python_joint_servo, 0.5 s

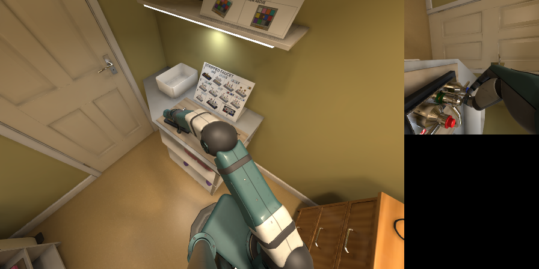R joints -67 59 71 -5 -54, 383 708 138, 62 22 -75, -29 96 4, 2, tips 16 34 124, 16 58 126, 7 44 67. Torso joints 655. Base. Head 35 57. Camera -2 214 814, 45 31 -84, 57 -82 0
arm.servo_j([-1.166, 1.032, 1.239, -0.084, -0.941])
arm.gripper.move(0.002)
arm.move_thumb(0.016, 0.034, 0.124)
arm.move_index(0.016, 0.058, 0.126)
arm.move_middle(0.007, 0.044, 0.067)
torso.move(0.655)
base.move(0.000, 0.000, 0.000)
head.move(0.607, 0.989)

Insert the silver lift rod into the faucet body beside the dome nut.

arm.servo_j([-1.165, 1.037, 1.243, -0.093, -0.941])
arm.gripper.move(0.000)
arm.move_thumb(0.017, 0.038, 0.123)
arm.move_index(0.016, 0.054, 0.124)
